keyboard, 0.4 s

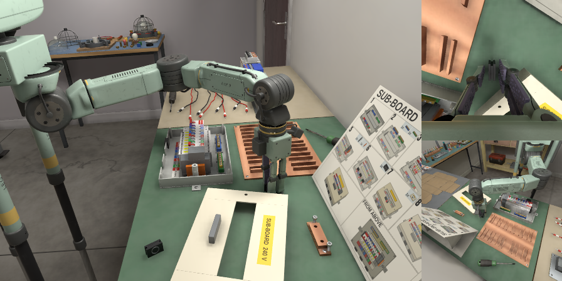R 122 504 705, 0 100 0, 42 0 -91, 29. Base. Camera 527, -3 47 88, 100 6 0

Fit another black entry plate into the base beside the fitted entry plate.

> x29
